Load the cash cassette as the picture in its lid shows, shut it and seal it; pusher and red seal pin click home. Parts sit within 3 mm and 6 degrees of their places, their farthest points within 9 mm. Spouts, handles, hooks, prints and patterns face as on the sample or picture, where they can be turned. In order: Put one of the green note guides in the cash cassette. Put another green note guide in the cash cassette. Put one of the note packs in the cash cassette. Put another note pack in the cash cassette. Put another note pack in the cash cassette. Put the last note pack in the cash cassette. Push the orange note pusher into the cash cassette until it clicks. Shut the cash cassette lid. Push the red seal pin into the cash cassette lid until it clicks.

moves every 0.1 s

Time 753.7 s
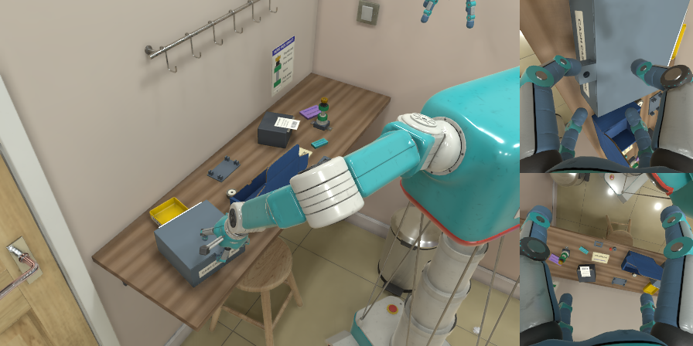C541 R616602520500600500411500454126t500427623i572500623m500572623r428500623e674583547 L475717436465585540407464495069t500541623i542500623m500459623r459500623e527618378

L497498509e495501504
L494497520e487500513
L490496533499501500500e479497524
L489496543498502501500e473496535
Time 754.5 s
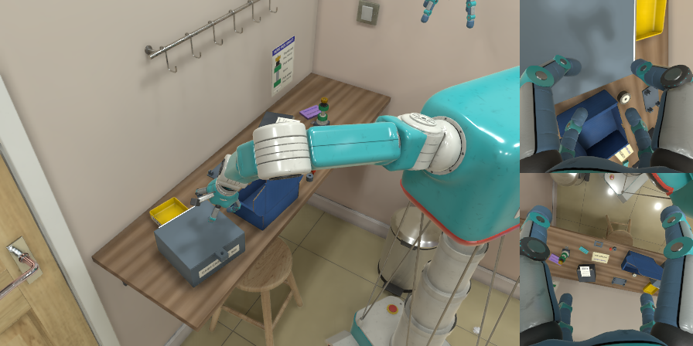C541 R616602520500600500411500454126t500427623i572500623m500572623r428500623e674583547 L469715470469588535408463512069t500541623i542500623m500459623r459500623e510617402

L504497554492511500500t500488500i488500500m500512500r512500500
L509498552491512500500t500487500i488500500m500512500r512500500
L514496553491513500500t500487500i488500500m500512500r512500500
L520498550491513500500t500494500m500506500r506500500
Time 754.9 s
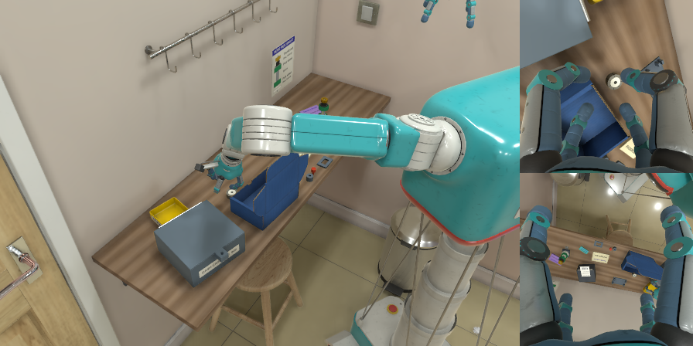C541 R616602520500600500411500454126t500427623i572500623m500572623r428500623e674583547 L474715493475593528412466534043t500527624i530500623m500471623r471500623e504620421

L525498548492514500500t500495500i495500500m500506500r505500500
L528499545492514499500t500498499i499500499m500502499r502500499
L532499544492514499500t500492497i490500496m500511496r511500496e502502548
L535499542492514499500t500499500i497500500m500502500r503500500
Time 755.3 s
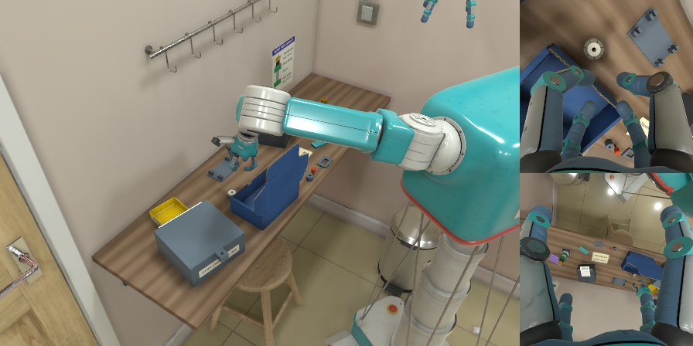C541 R616602520500600500411500454126t500427623i572500623m500572623r428500623e674583547 L487715514481596520422473556031t500522622i523500621m500478622r477500622e503621440

R501499499 L537499540492515498500t500494498i492500498m500508498r508500498
L538501538492515497500t500490496i486500495m500514494r514500494
L540501536493514498500t500502501i502500501m500498501r498500501
L543502533493514498500
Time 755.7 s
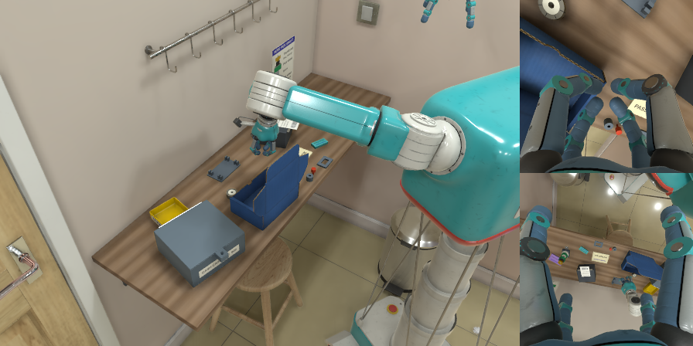C541 R616602520500600500411500454126t500427623i572500623m500572623r428500623e674583547 L505716530488599512435483574020t500518621i517500620m500484620r484500620e507624459

L545503529494514497500e516506538
L547504524495514496500
L550506517495513497500
L551509510495512497500
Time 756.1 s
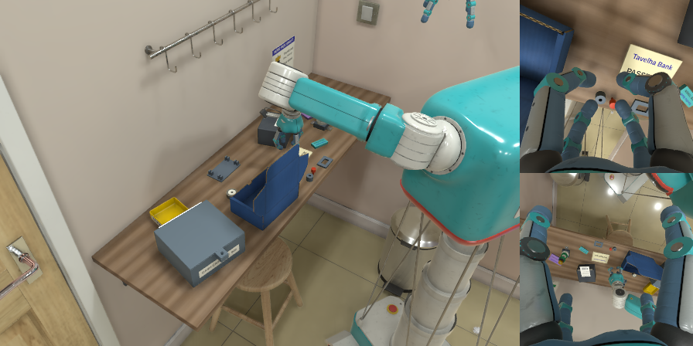C541 R616602520500600500411500454126t500427623i572500623m500572623r428500623e674583547 L526719540495600505452493587033t500523623i524500623m500477623r477500623e514627475

L550514503496512497500
L546520497496511497500
L536526494497507497500
L525530494499504498500
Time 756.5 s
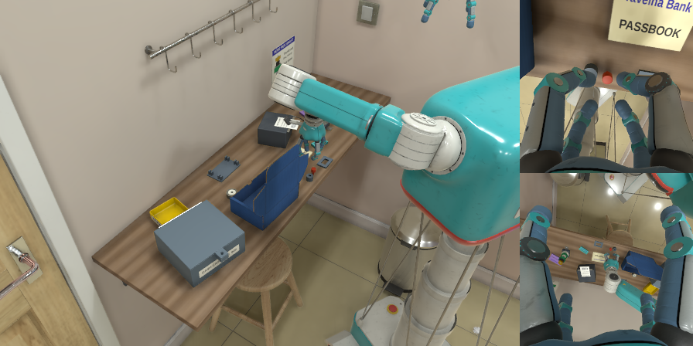C541 R617602520500600500411500454126t500427623i572500623m500572623r428500623e674583547 L544729539499600500464500593033t500523623i524500623m500477623r477500623e520633483

L514527495
L506520498
L501510499500500500500
hold
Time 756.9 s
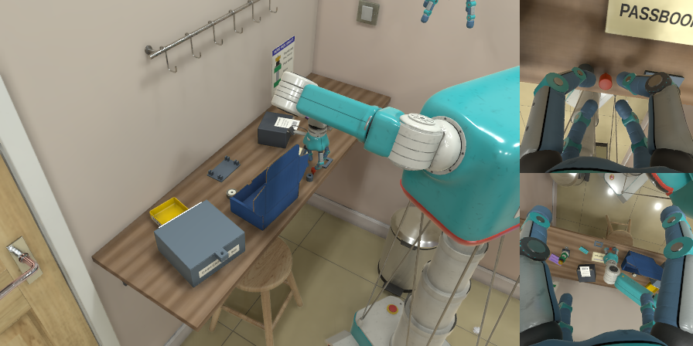C541 R616602520500600500411500454126t500427623i572500623m500572623r428500623e674583547 L547737538500600500465500594033t500523623i524500623m500477623r477500623e522639485

L500499499
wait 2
L501500499
L501502499
L501503498
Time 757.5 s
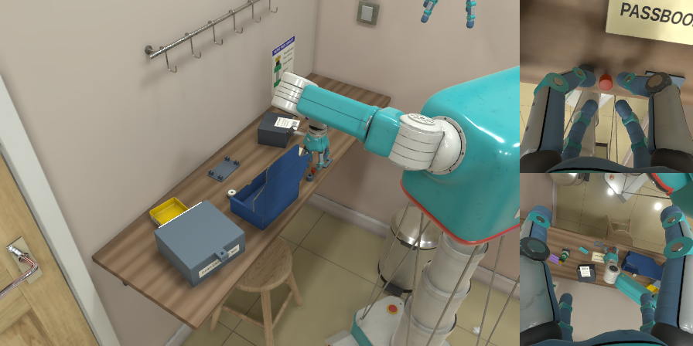C541 R616602520500600500411500454126t500427623i572500623m500572623r428500623e674583547 L547738538500600500465500594033t500523623i524500623m500477623r477500623e522640485

L501503498e502499502
L501503499
L501503500
L501504498
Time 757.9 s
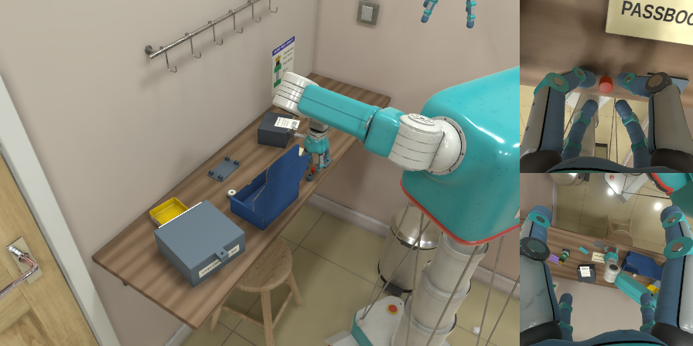C541 R617602520500600500411500454126t500427623i572500623m500572623r428500623e674583547 L547740538500600500465500594033t500523623i524500623m500477623r477500623e523640486

L500504498
L500503499
L501503500
L501503500
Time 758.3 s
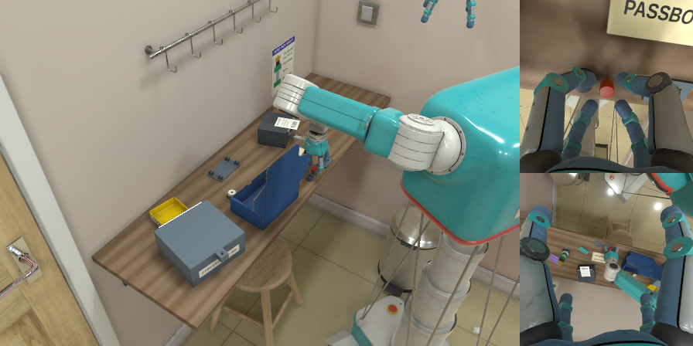C541 R616602520500600500411500454126t500427623i572500623m500572623r428500623e674583547 L547742537500600500465500594033t500523623i524500623m500477623r477500623e523642487

L500503499
hold
L501500499
hold
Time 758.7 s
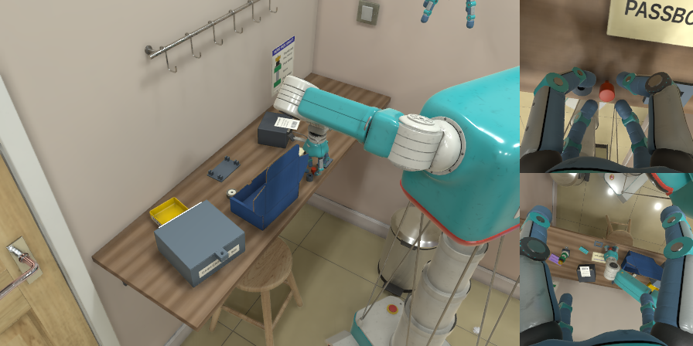C541 R616602520500600500411500454126t500427623i572500623m500572623r428500623e674583547 L547743537500600500465500594033t500523623i524500623m500477623r477500623e523643487

hold
Lt500495500i497500500m500504500r504500500
Li496500500
Lt500494500m500505500r505500500
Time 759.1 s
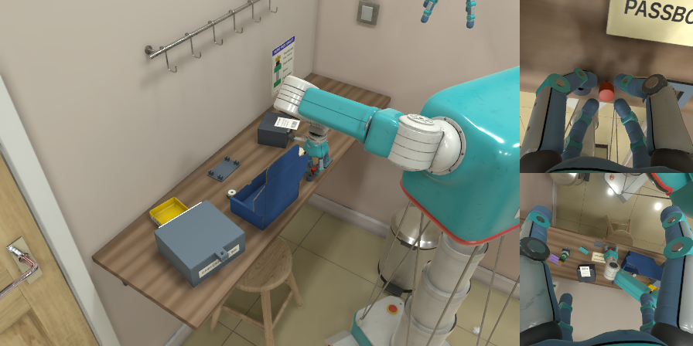C541 R616602520500600500411500454126t500427623i572500623m500572623r428500623e674583547 L547743537500600500465500594026t500519623i521500623m500479623r479500623e523643487

Lt500494500i496500500m500505500r505500500
Lt500495500i496500500m500505500r505500500
Lt500495500i496500500m500505500r505500500
Lt500494500i496500500m500505500r505500500
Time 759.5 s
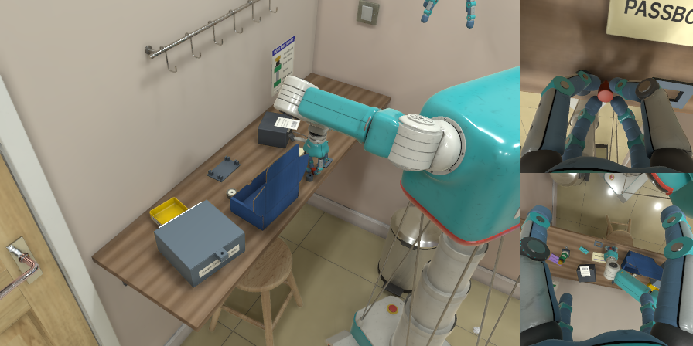C541 R616602520500600500411500454126t500427623i572500623m500572623r428500623e674583547 L547743537500600500465500594016t500513623i517500623m500484623r485500623e523643487

Lt500495500i496500500m500505500r505500500
Lt500499500i496500500m500501500r505500500
Li495500500r503500500
Li495500500r500500499
Lt500491496i492500496m500512495r510500495
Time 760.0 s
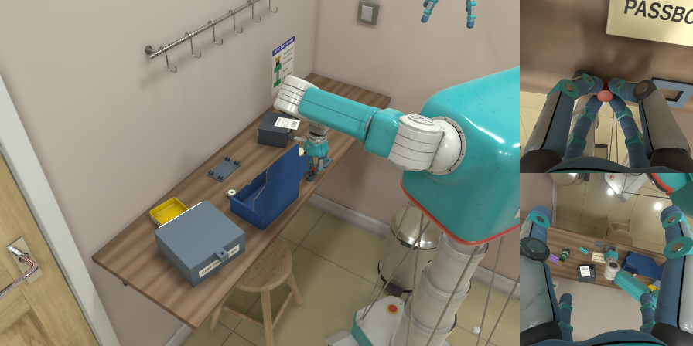C541 R616602520500600500411500454126t500427623i572500623m500572623r428500623e674583547 L547743537500600500465500594015t500513624i514500624m500485624r487500624e523643487

Lt500480488i477500484m500527483r526500483
Lt500477485i472500479m500532478r531500478
Li473500480
Li474500481
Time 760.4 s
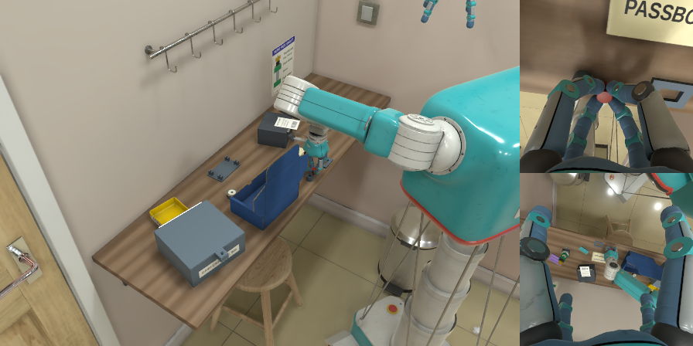C541 R616602520500600500411500454126t500427623i572500623m500572623r428500623e674583547 L547743537500600500465500594010t500509623i512500622m500486623r489500623e523643487

Lt500480487m500531478
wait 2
L500491499
L500483500
L499476500
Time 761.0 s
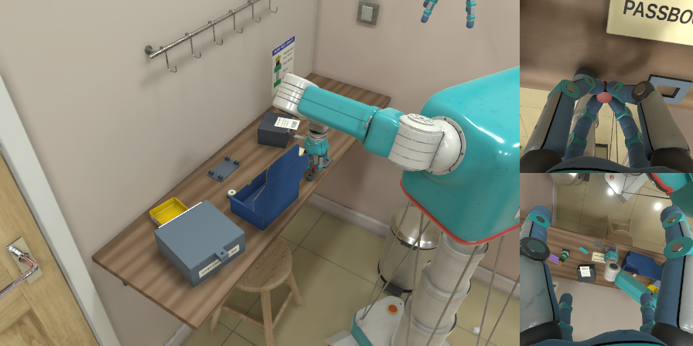C541 R616602520500600500411500454126t500427623i572500623m500572623r428500623e674583547 L547740538500600500465500594010t500509623i512500622m500486623r489500623e523641486

L496472500
L487466503500498500500
L478461504500496500500
L467464503500490500500
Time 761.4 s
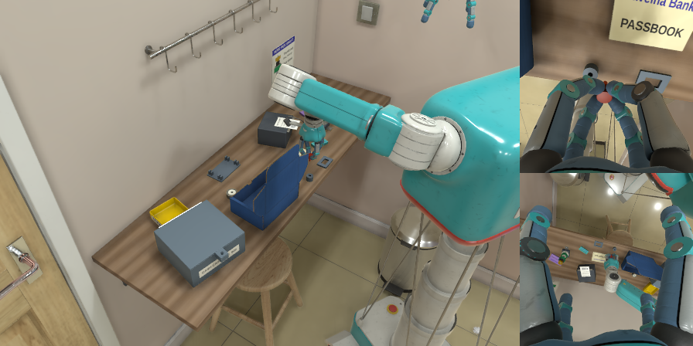C541 R617602520500600500411500454126t500427623i572500623m500572623r428500623e674583547 L541726539500600500462500592010t500509623i512500622m500486623r489500623e519632482

L457470500500484500500
L452477494500480500500
L451483487500479500500
L453488480500477500500
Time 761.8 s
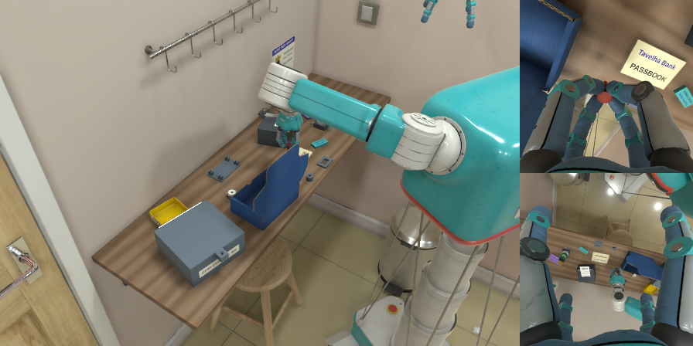C541 R616603520500600500411500454126t500427623i572500623m500572623r428500623e674583547 L521716537500600500438500578010t500509623i512500622m500486623r489500623e513627473

L455490473500476500500
L457492468500476500500t500481487i474499481m499531477r529499479e487491470
L459493465500475501500
L462493463500474501500
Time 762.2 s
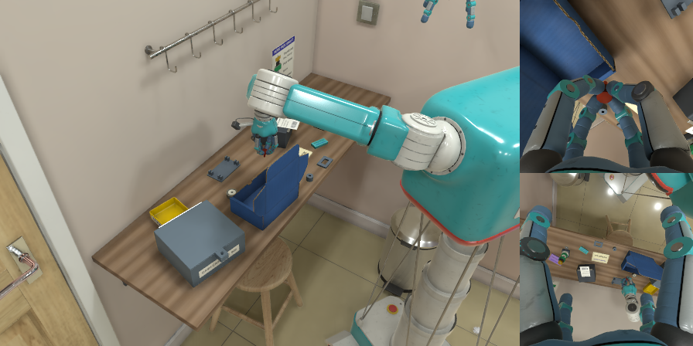C541 R616602520500600500411500454126t500427623i572500623m500572623r428500623e674583547 L502713524500600500413500550010t500509623i512500622m500486623r489500623e507624460

L464494460500474500500i474499481m499531477r529499479
L465495458500473500500i474499481m499531478r529499479
L467494458500473500500i474499481m499531477r529499479
L470494457500474500500i474498481m499531477r529499479
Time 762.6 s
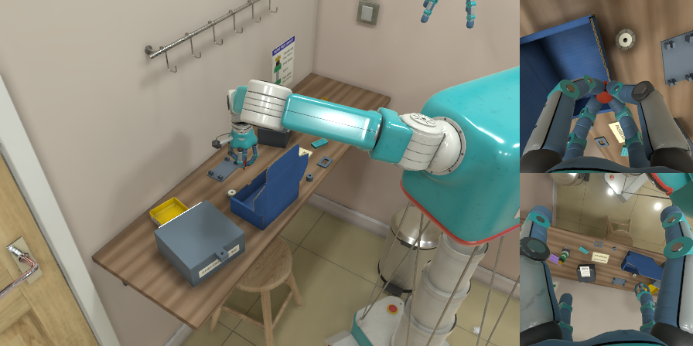C541 R616602520500600500411500454126t500427623i572500623m500572623r428500623e674583547 L486711506500600500401500511010t500509623i512500622m500486623r489500623e503621444

L472494454500474500500i474498481m499531477r529498479
L475494451500474500500t500481488i474498481m499531477r529498479
L479495450499474500500i474498481m499531477r529498479
L485496449499475500500i474498481m499532477r529498479
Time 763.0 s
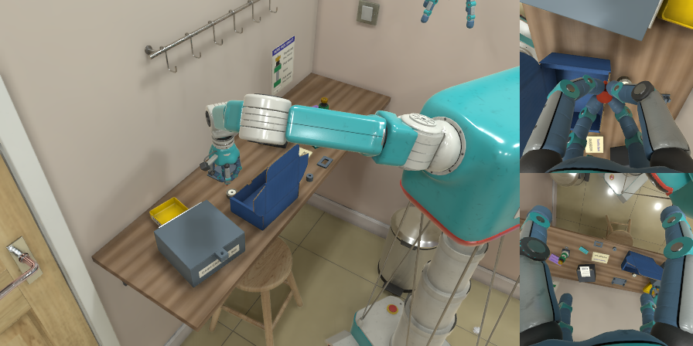C541 R616602520500600500411500454126t500427623i572500623m500572623r428500623e674583547 L475709485500600500404500471010t500509623i512500622m500486623r489500623e503619428

L490496448500476500500i474498481m499531477r529498479
L494498446500477500500i474498481m499531477r529498479
L498500445500478500500i474498481m499531477r529498479
L503503446500479500500i474498481m499532477r529498479
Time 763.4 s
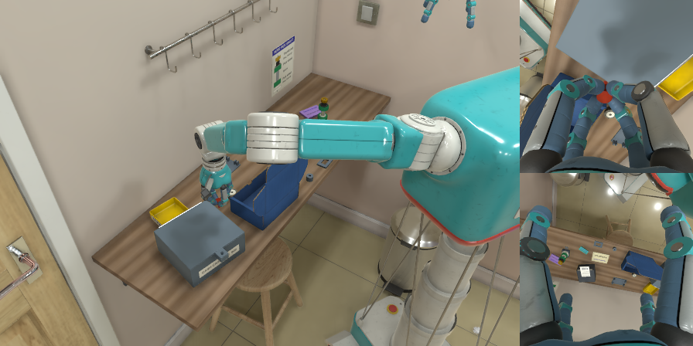C541 R616602520500600500411500454126t500427623i572500623m500572623r428500623e674583547 L471709461500600500420500440010t500509623i512500622m500486623r489500623e507617410

L505507448500481500500i474498481m498532477r529498479
L506513452500486500500i474498481m498532477r529498479
L507518458500491500500i474498481m498532477r529498479
L506517471i474498481m498532477r529498479
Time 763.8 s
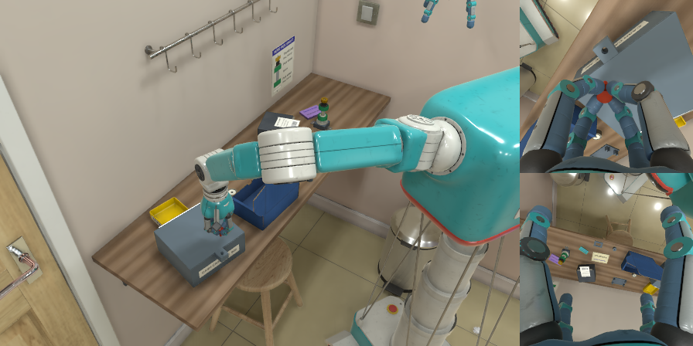C541 R617602520500600500411500454126t500427623i572500623m500572623r428500623e674583547 L474715440500600500436500423010t500509623i512500622m500486623r489500623e513616397

L504513483500499500500i474498481m498532477r529498479
L502507493t499481488i474498481m498532477r529498479
Lt499481488i474498481m498532477r529498479
Lt499481488i474498481m498532477r529498479
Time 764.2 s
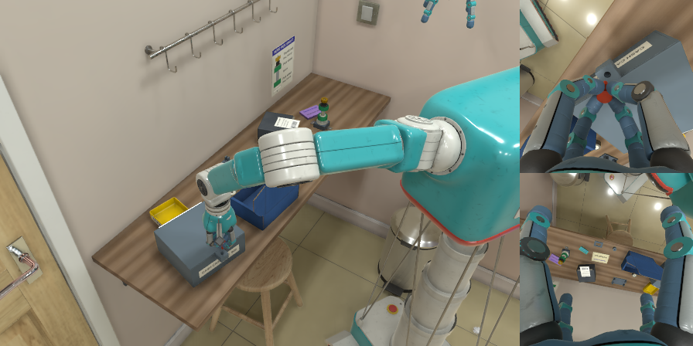C541 R617602520500600500411500454126t500427623i572500623m500572623r428500623e674583547 L475719436500600500437500423010t500509623i512500622m500486623r489500623e513616396

Lt499481488i474497481m498532477r529498479
L500499499t499481488i474497481m498532477r529497479
L499503499502500499500t499481488i474497481m498532477r529497479
L498507498504500498500t499481488i474497481m498532477r529497479
L498508497t499481488i474497480m498532476r529497478
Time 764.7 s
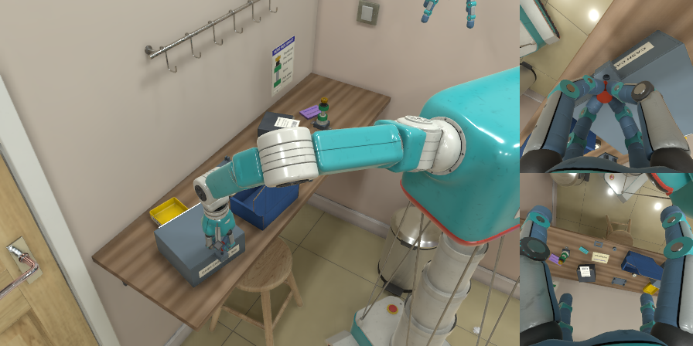C541 R617602520500600500411500454126t500427623i572500623m500572623r428500623e674583547 L474721435502600504437504423010t500509623i512500622m500486623r489500623e512617397

L498507498502500499500t499481488i474497480m498532476r529497478
Lt499481488i474497480m498532476r529497478
Lt499481488i474497481m498532476r529497478
Lt499482488i474497481m498532476r529497478
Lt499482488i474497481m498532476r529497478
L501499500t499482488i474497481m498532476r529497478
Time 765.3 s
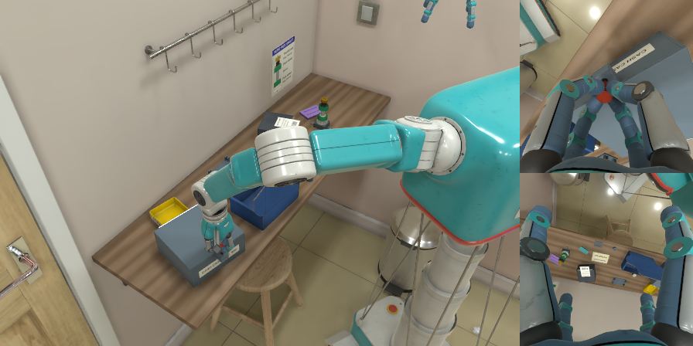C541 R617602520500600500411500454126t500427623i572500623m500572623r428500623e674583547 L474722435502600505437505423010t500509623i512500622m500486623r489500623e512617399

L501501500t499482488i474497481m498532476r529497478
L500504499t499482488i474497481m498532476r529497478
L500505499t499482489i474497481m498532476r529497478
L500504500t499482489i474497481m498532476r529497478
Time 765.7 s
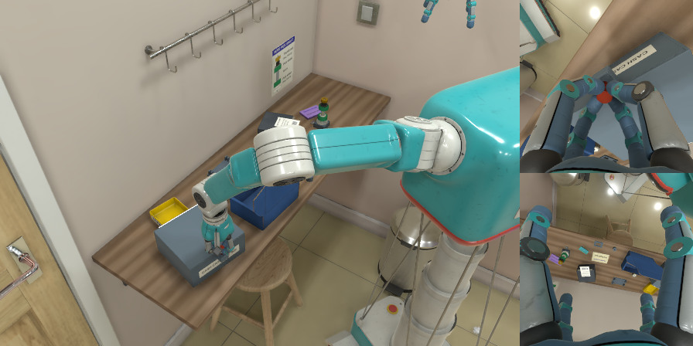C541 R617602520500600500411500454126t500427623i572500623m500572623r428500623e674583547 L474724435502600505437505423010t500509623i512500622m500486623r489500623e511618400

L500504500t499481487i473497479m498534474r531497476
L500506499t499478485i470497476m498536470r534497472
L500506499t499476483i467497472m498539466r536498468
L500505499t499475481i466497470m498540463r537498465
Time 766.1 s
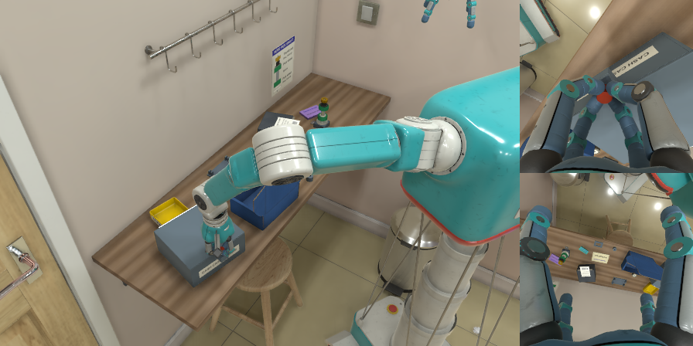C541 R617602520500600500411500454126t500427623i572500623m500572623r428500623e674583547 L474726435502600505437505423010t500509623i512500622m500486623r489500623e510619401

L500507499t499475481i466497470m498540463r537498465
L500508499t499475482i466497471m498539465r537498466
L500509499t499476482i466497470m498539464r537498466
L500508499t499476482i466497470m498539464r537497466
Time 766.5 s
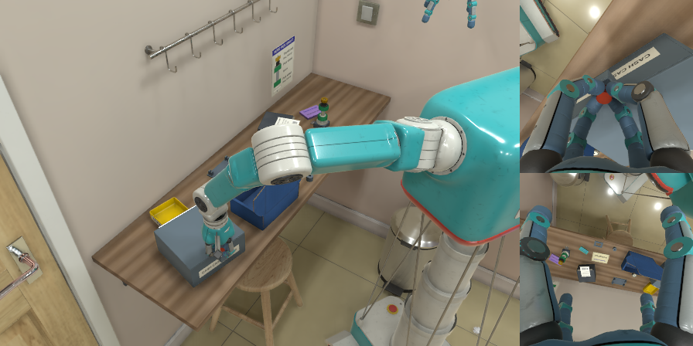C541 R617602520500600500411500454126t500427623i572500623m500572623r428500623e674583547 L474727435502600505437505423009t500509622i512500621m500486623r489500622e510619402

L500510499t500473479m500539467r536500468
L500512499
L500515500
L500517500
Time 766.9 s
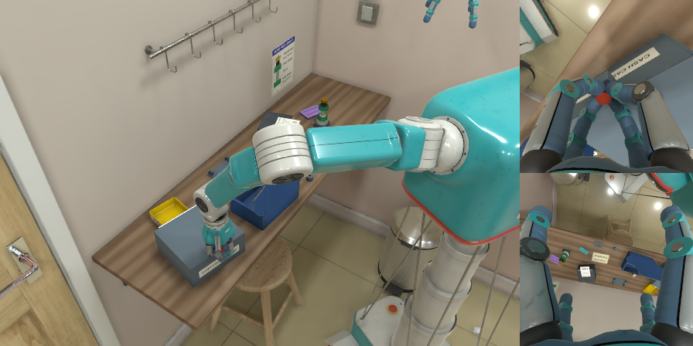C541 R618602520500600500411500454126t500427623i572500623m500572623r428500623e674583547 L474727435501600505437505423009t500508622i511500621m500486623r489500622e509619402

L499501500
hold
L499502500500500500500
hold
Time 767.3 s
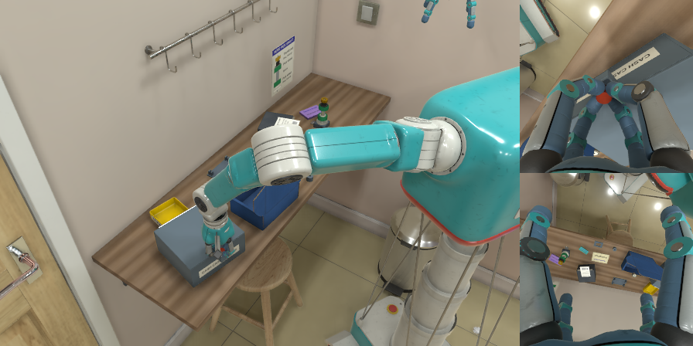C541 R617602520500600500411500454126t500427623i572500623m500572623r428500623e674583547 L474727435502600505437505423009t500508622i511500621m500486623r489500622e510619401

hold
hold
L500499500
L500497500
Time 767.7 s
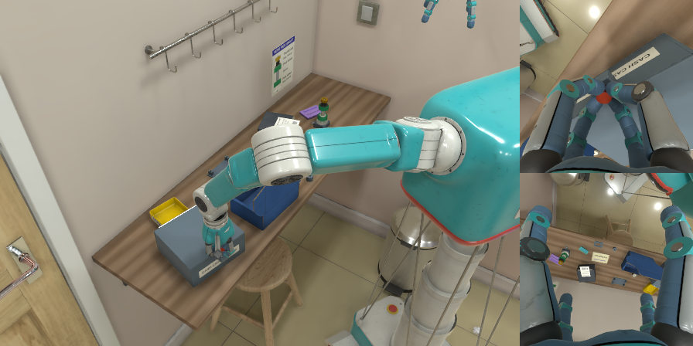C541 R617602520500600500411500454126t500427623i572500623m500572623r428500623e674583547 L474727435502600505437505423009t500508622i511500621m500486623r489500622e510619401

Lt500476481i468500474m500537470r534500471
Lt500481487i475500482m500531478r528500479
Lt500478484i472500478m500534474r531500475
Lt500476481i468500474m500537470r534500471
Lt500480486i473500480m500531478r529500478
L500497499t500493496i490500495m500512494r511500494
L500496499t500501500i501500500m500499500r499500500
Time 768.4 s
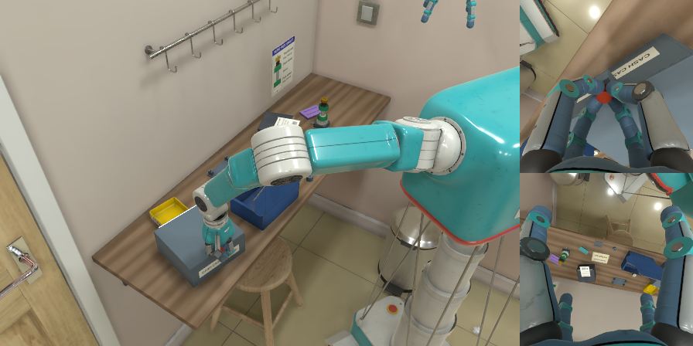C541 R616602520500600500411500454126t500427623i572500623m500572623r428500623e674583547 L474727435502600505437505423011t500509623i512500622m500485624r488500623e510619401

L500495500t500502500i502500500m500498500r498500500
L500495500t500503500i503500500m500497500r497500500
L501493500t500504499i503500499m500497499r497500499
L501490499t500507500i506500500m500496499r494500500
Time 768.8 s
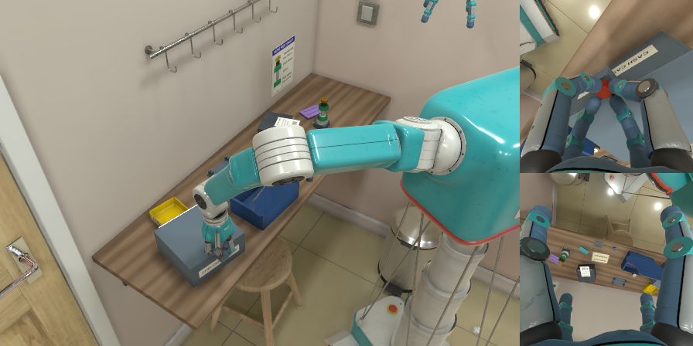C541 R617602520500600500411500454126t500427623i572500623m500572623r428500623e674583547 L474725436502600505437505423018t500513622i516500622m500482624r485500623e511618400

L501485499m500498499
L501478499t500506501i504500501m500498500r495500501
L501468499t500512500i510500501m500491500r489500500
L502460500t500519500i517500500m500483500r481500500
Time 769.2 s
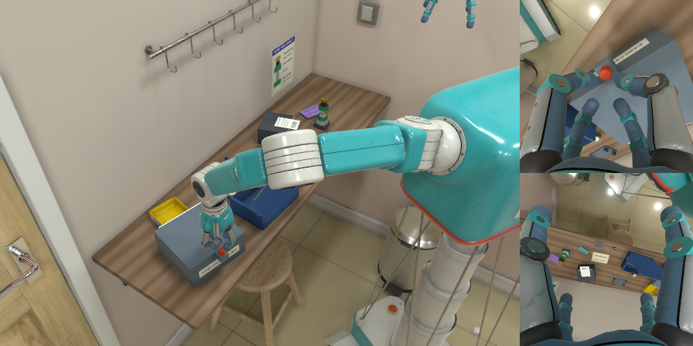C541 R616602520500600500411500454126t500427623i572500623m500572623r428500623e674583547 L474713435502600505437505423034t500524623i523500623m500477623r477500623e514616394

L503457500t500525500i525500500m500475500r475500500
L504459499t500519500m500479500r479500500
L505469498500500499500t500512500
L507480495e510500487
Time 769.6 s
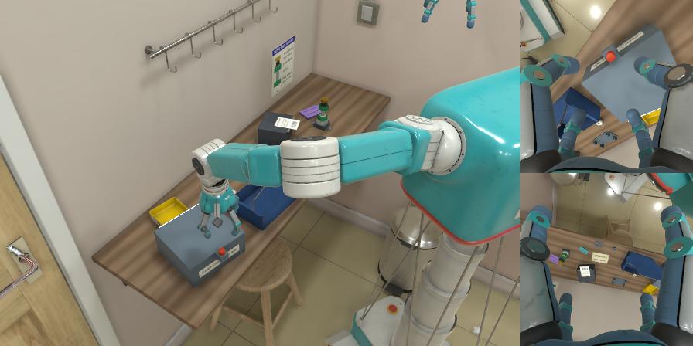C541 R617602520500600500411500454126t500427623i572500623m500572623r428500623e674583547 L476698435502600505437505423078t500546623i545500623m500455623r455500623e521612387

L509487491i503500500
L510492487m500499500
L510497485
L509501486
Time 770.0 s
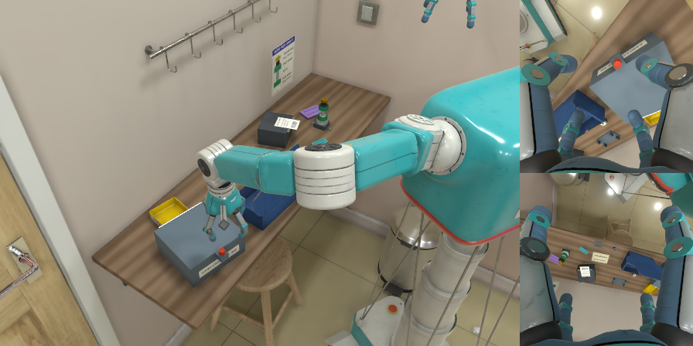C541 R617602520500600500411500454126t500427623i572500623m500572623r428500623e674583547 L480696429502600505437505423080t500547623i547500623m500453623r454500623e526612381

L505501492
L501500497
hold
L500499500
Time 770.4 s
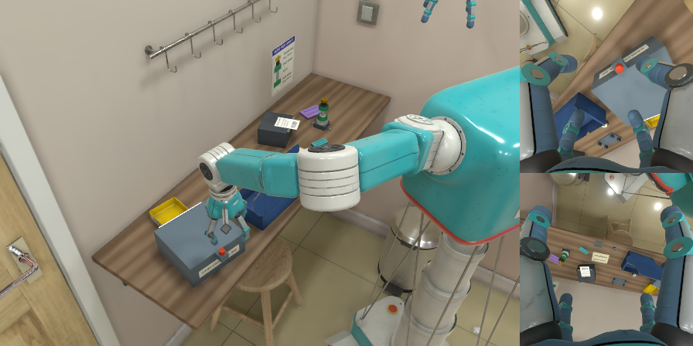C541 R616602520500600500411500454126t500427623i572500623m500572623r428500623e674583547 L481696428503600505437506423080t500547623i547500623m500453623r454500623e527612379

hold
hold
hold
hold
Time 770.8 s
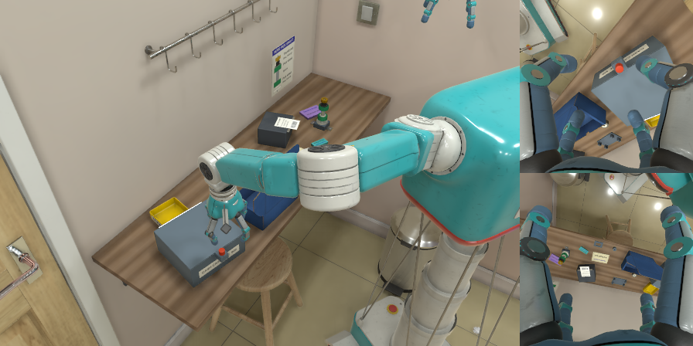C541 R617602520500600500411500454126t500427623i572500623m500572623r428500623e674583547 L481696428503600505437506423080t500547623i547500623m500453623r454500623e527612380

done
